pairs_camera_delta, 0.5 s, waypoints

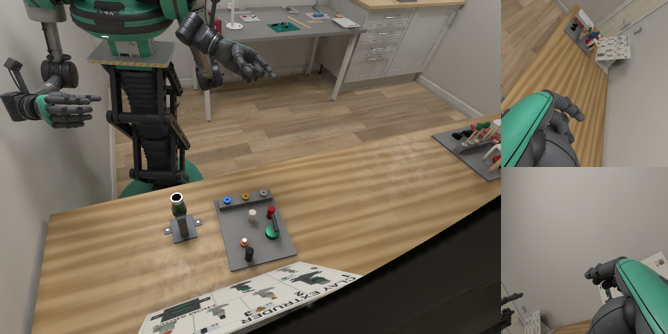R -389 -160 645, 95 -12 28, 30 34 -89, 96, tips 15 -12 123, 21 106 124, 4 106 125, -13 107 122, -28 104 102. L 27 -235 666, 52 74 -43, -72 11 -69, 51, tips 15 -1 124, 15 -91 125, 6 -44 75, -10 -40 66, -22 -39 60. Camera 737, 7 -68 -73

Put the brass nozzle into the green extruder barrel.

R: position x=+0 y=+0 z=+0 | L: position x=-11 y=+97 z=+74 rotation rx=+14.9 ry=+16.7 rz=+11.2 grip=-34 thumb thumb_x=+1 thumb_y=-28 thumb_z=-2 index index_x=+1 index_y=+29 index_z=-2 middle middle_x=+0 middle_y=+0 middle_z=-3 ring ring_x=+0 ring_y=+0 ring_z=-2 little little_x=+1 little_y=-1 little_z=-2
